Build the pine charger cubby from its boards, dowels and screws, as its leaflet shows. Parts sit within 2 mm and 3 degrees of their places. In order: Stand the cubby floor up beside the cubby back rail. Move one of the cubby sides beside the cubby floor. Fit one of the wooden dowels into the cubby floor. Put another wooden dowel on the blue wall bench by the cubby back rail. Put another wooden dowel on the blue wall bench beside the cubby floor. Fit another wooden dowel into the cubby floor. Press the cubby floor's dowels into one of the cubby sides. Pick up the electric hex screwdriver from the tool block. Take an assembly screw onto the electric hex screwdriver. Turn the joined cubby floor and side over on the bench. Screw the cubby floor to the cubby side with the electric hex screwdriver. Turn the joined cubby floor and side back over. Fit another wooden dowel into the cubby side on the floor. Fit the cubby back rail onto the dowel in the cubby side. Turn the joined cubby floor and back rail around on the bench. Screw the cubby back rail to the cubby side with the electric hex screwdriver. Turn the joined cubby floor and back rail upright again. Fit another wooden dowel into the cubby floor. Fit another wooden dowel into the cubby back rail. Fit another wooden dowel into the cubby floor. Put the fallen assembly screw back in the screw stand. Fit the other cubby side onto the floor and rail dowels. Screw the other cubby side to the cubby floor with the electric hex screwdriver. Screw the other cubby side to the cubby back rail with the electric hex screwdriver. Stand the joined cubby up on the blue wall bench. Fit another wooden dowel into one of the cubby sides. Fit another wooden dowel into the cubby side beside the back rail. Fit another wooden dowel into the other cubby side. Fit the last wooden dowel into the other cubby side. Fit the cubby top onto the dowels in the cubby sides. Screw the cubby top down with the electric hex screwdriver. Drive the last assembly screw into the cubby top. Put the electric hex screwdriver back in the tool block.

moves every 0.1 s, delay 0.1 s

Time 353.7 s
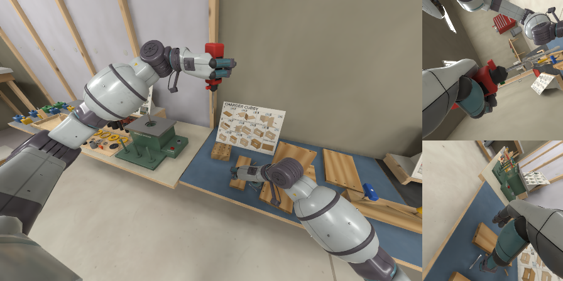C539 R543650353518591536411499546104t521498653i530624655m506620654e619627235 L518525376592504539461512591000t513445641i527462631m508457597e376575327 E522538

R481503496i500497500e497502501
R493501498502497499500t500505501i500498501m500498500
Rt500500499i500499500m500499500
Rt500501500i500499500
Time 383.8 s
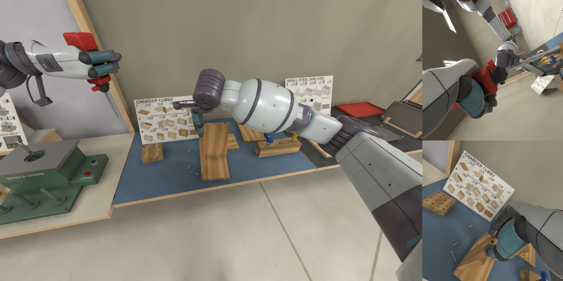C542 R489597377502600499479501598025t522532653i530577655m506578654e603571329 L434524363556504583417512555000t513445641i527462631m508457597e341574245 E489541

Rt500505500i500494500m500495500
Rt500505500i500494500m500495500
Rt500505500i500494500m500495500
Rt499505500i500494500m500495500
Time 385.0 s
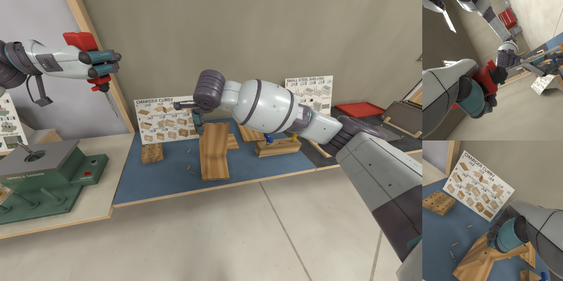C542 R489598378502600500479501598000t522549653i530565655m506564654e603571329 L434524363556504583417512555000t513445641i527462631m508457597e341574245 E489541

R505522502t504536483i498475488m501488494
R503523503t504536482i498474487m501490495
Ri498474486
Rm501495497
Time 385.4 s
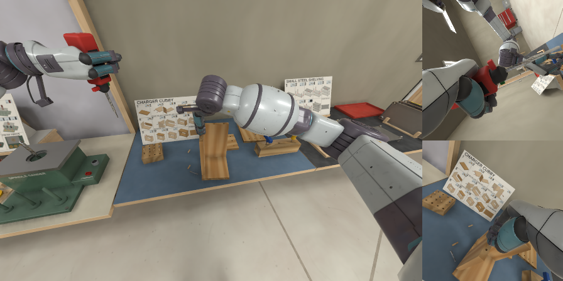C542 R490601379501600501478500598000t523554651i531565655m506556651e605573329 L434524363556504583417511555000t513445641i527462631m508457597e341575246 E489541

Rt504531484i498474487m500496497
Rt504533483i498473486m500495497
R503520504
R503523505500501498500t504532483
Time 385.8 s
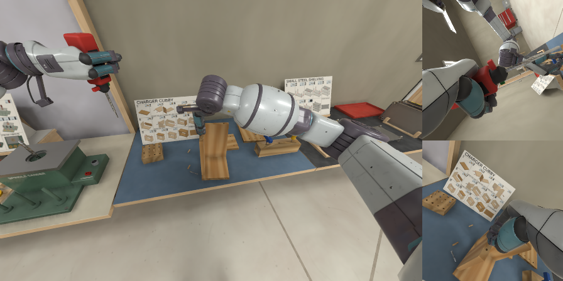C542 R490601378500600500478500598000t522555651i530566655m506556650e605573329 L434524363556504583417512555000t513445641i527462631m508457597e341575246 E489541

R504525505t504530485i498474488m501497498
R504524505t504531484i498473487m501496498
R504518505t504532483i498472486m501496497
R504508506
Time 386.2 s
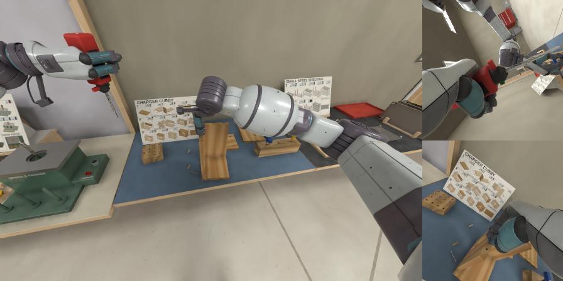C542 R490601379500600500478500598000t523556651i531566655m507556651e605573330 L434524363556504583417511555000t513445641i527462631m508457597e341575247 E489541

R503497506m500495497
R503487504
R501478501
R500473498
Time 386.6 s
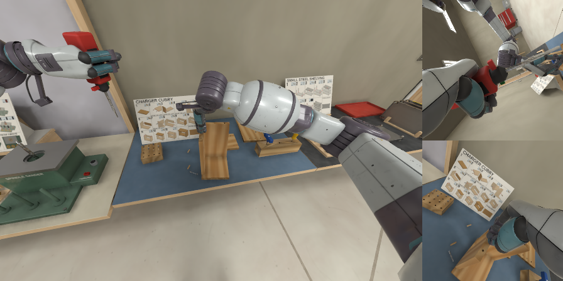C542 R491598378502600500479501598000t522556651i530566655m506556650e605571328 L434524363556504583417512555000t513445641i527462631m508457597e341574244 E489541

R500480498
R500491499
hold
Rt505531484
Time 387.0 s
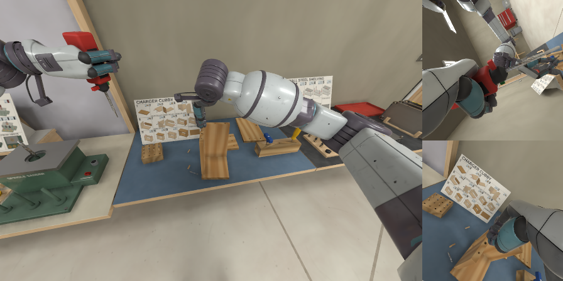C542 R491591378502600500479500598000t522556651i530566655m506556650e604567330 L434524363556504583417512555000t513445641i527462631m508457597e341574245 E489541

Rt504528486i498475488m501497499
Rt502521490i499480491m500499500
Rt501514493i499485494m500502501
Rt499507496i497491496m499503501
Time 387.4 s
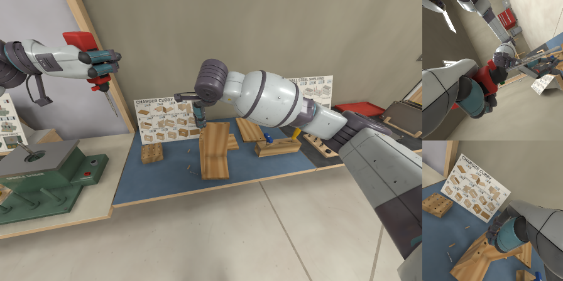C542 R491591378502600500479500598000t523557650i536562654m506557651e604567330 L434524363556504583417512555000t513445641i527462631m508457597e341574245 E489541

Rt499498499i494500499m499505502
Rt499492501i498502500m499506503 E514500
R500500500 E541500
Rt499493502i500500501m499506504 E571500
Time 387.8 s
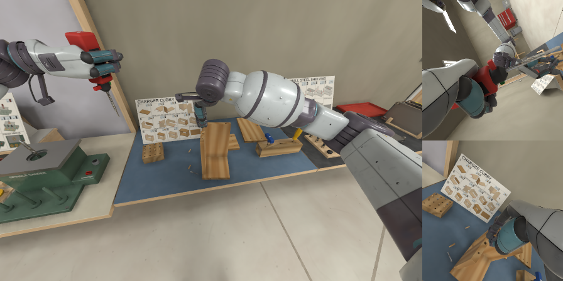C542 R494591378502600500481500598000t521555649i532565655m505559651e606567327 L437524364558504582419512557000t513445641i527462631m508457597e342574248 E490541

Rt499495501m499504502 E588499
Ri500499500 E583499
Rt501500500i499498499m500500499 E557499
Rt501501501
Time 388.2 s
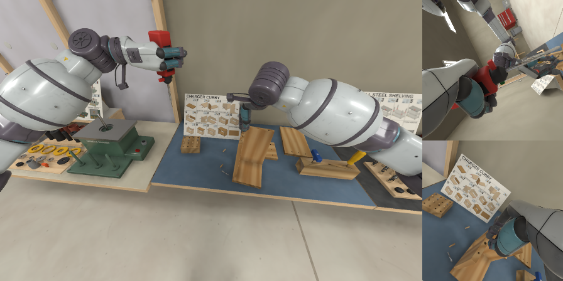C542 R543591372502600499514500599000t520549651i532565655m504565655e632567287 L484524377581504559441512580000t513445641i527462631m508457597e357574298 E509541

Rt501502501m501499500
Ri500499500
hold
hold
Rt501501500i499498499
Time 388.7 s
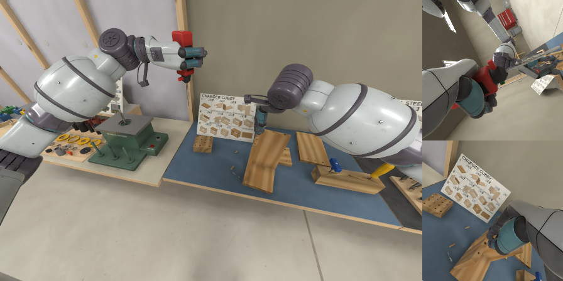C542 R552591368502600499521500598000t520550652i531565655m505564655e636567278 L494524377585504553447512584000t513445641i527462631m508457597e362574307 E513541

Rt502508498i499494497m501498498 L500502502
Rt503522492i498485493m501493496 L502517513
Rt503517494i499488495m501495497 L504534526
Rt502508497i500493497m500498499 L505545534
Rt501499500i500498500m500501501 L505546535
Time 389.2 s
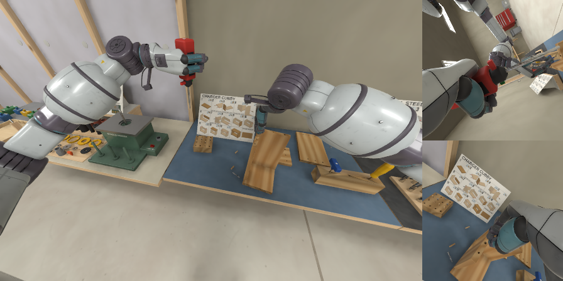C542 R553591368502600499521500598000t520553651i530564654m506562653e636567279 L495531383585504553447512584000t513445641i527462631m508457597e364578309 E513541

Rt501497500i500499500 L504545534
Ri500499500 L504544533
L505543532
L505544533
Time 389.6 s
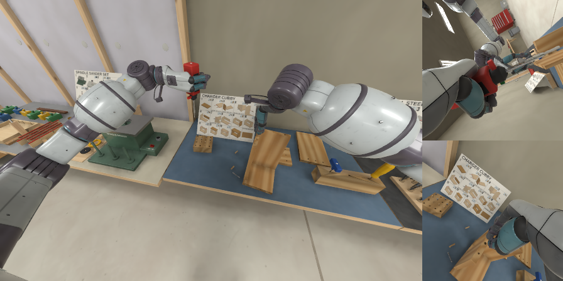C542 R553591368502600499521500598000t520550652i531564655m506563654e636567278 L497550397585504552447512584000t513445641i527462631m508457597e372587311 E513541

L505544534
Rt501501500 L505545534
L505544533
Ri499499500 L505544533
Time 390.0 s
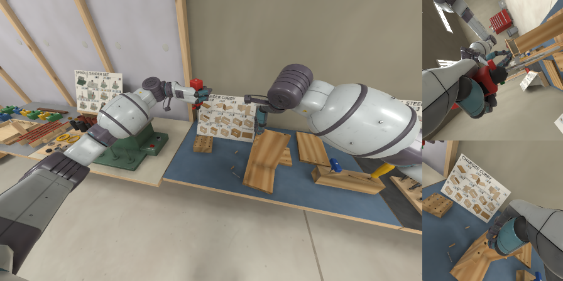C542 R553591368502600499521500598000t520549651i531564655m506563654e636567278 L499568410585504552448512584000t513445641i527462631m508457597e382594315 E513541

Rt501502500 L505544534
Ri499499499 L505544534
L505544534
L505543534
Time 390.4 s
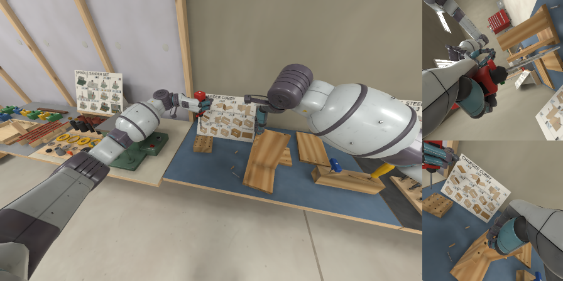C542 R553591368502600499521500598000t520550652i530564655m506563654e636567278 L501587424585504552448512584000t513445641i527462631m508457597e395598320 E513541

L505543534
Ri500498500 L504542532
L503538522
L502531512
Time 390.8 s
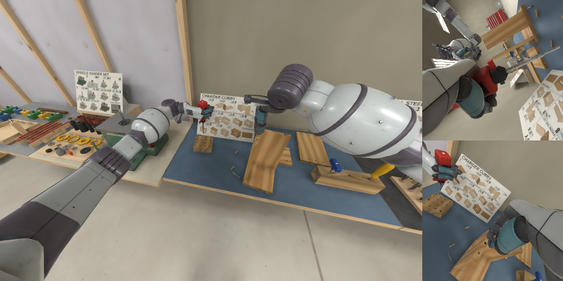C542 R553591368502600499521500598000t520550652i530565655m506563654e636567278 L503605438585503552448512585000t513445641i527462631m508457597e412598327 E513541

Ri499497499 L501518504
hold
hold
Rt502502500
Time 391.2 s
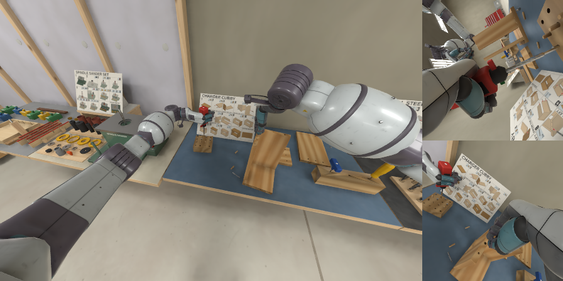C542 R553591368502600499521500598000t520550652i530564655m506563654e636567278 L503614441585504553447512584000t513445641i527462631m508457597e418598329 E513541

Ri500498499
Rt501502500i501498499
hold
L501499500
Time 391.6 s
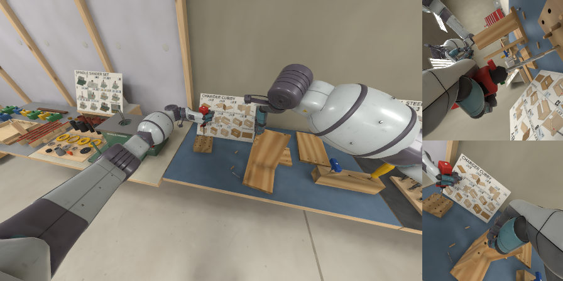C542 R552591368502600499521500598000t520550652i530564655m506563654e636567278 L503614441585504553447511584000t513445641i527462631m508457597e417598329 E513541

hold
hold
hold
L500492500
L501485500
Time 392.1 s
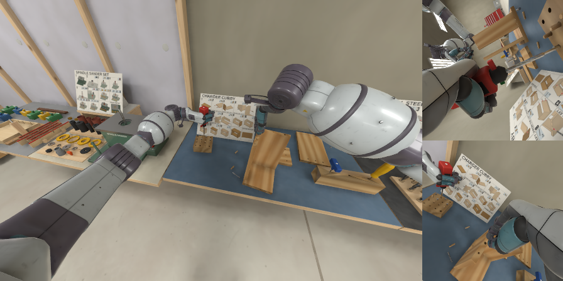C542 R553591368502600499521500598000t520550652i531564655m506563654e636567278 L504614441585504553447511584000t513445641i527462631m508457597e418598329 E513541

L510488498
Rt501502500i499498499 L520499495500500500500
L523508495
L519511497
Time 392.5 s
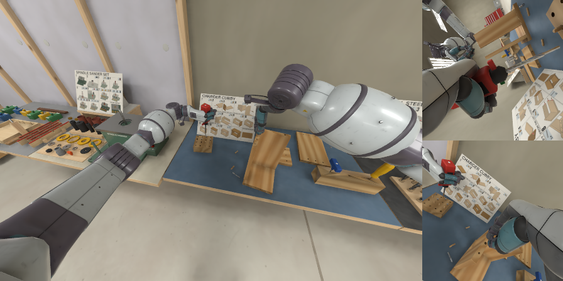C542 R553591368502600499521500598000t520550652i531564655m506563654e636567278 L508611440585504553447511584000t513445641i527462631m508457597e418598329 E513541

L512512498
Rt501501499 L507512498
L503507499
hold
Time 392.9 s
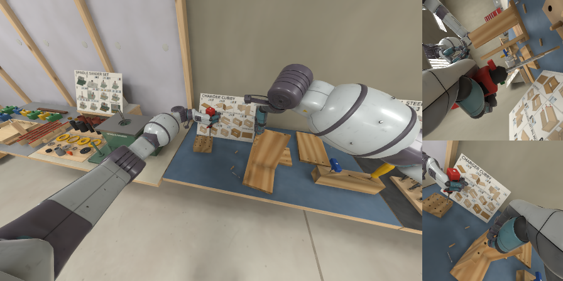C542 R552591368502600499521500598000t520551653i530565655m506564654e636567278 L513616439585504553447512584000t513445641i527462631m508457597e421600329 E513541

hold
hold
L500500499500500501500
L500502498
hold
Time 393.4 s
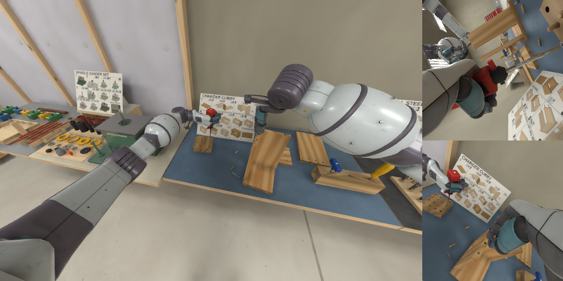C542 R552591368502600499521500598000t520550652i530565655m506564654e636567278 L514617439585504553447511584000t513445641i527462631m508457597e422600329 E513541

L500502499
L500501500
L500502500
L500502500
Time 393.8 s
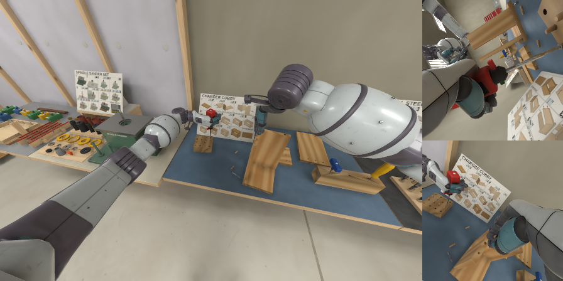C542 R553591368502600499521500598000t520550652i530565655m506564654e636567278 L514618439585504553447511584000t513445641i527462631m508457597e422601328 E513541

L500503500
L500504500
L500504500
hold
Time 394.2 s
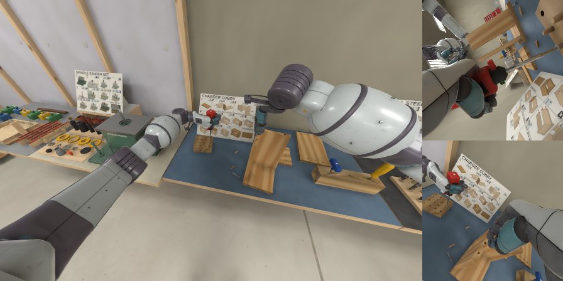C542 R553591368502600499521500598000t520550652i530565655m506564654e636567278 L514619439585504553447511584000t513445641i527462631m508457597e422601328 E513541

hold
L499503500
L499503500
hold
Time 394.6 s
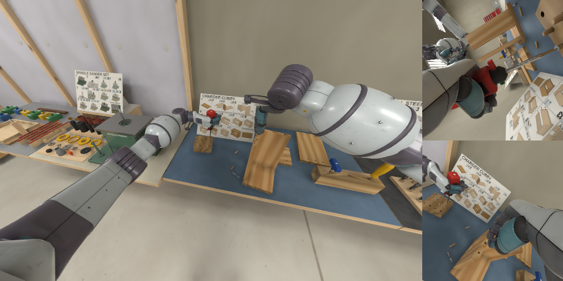C542 R553592368502600499521500598000t520550652i530565655m506564654e636567278 L514619439585505553447511584000t513445641i527462631m508457597e422601329 E513541

L499502500
L500500500
L500498500
L499496500
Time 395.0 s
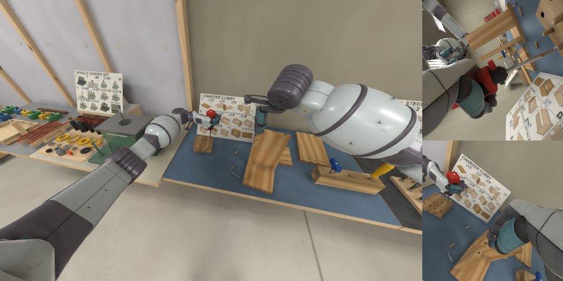C542 R553591368502600499521500598000t520550652i530565655m506564654e636567278 L514619439585505553447511584000t513445641i527462631m508457597e422601329 E513541

L499493500
L500489500
L500487499
L500485499
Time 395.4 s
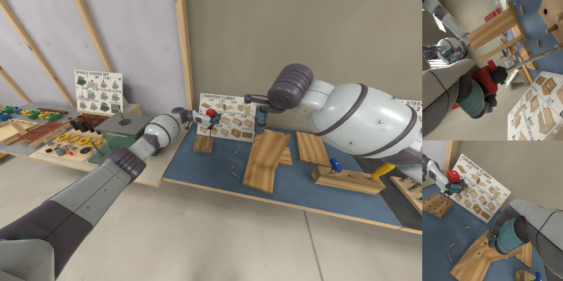C542 R553591368502600499521500598000t520550652i530565655m506564654e636567278 L514617439585504553447511584000t513445641i527462631m508457597e421601328 E513541

L500483500
L500480500
L500480500
L500481499
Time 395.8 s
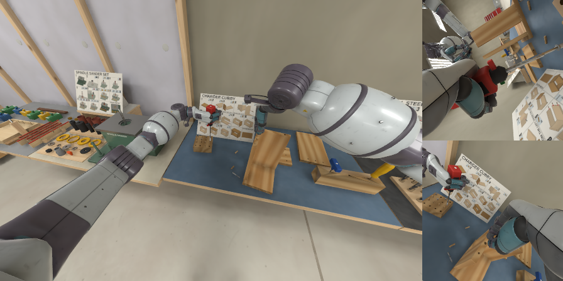C542 R553591368502600499521500598000t520550652i530565655m506564654e636567278 L514610439585504553447511584000t513445641i527462631m508457597e419599328 E513541

L500483499
L500485499
L500489500
L500494500
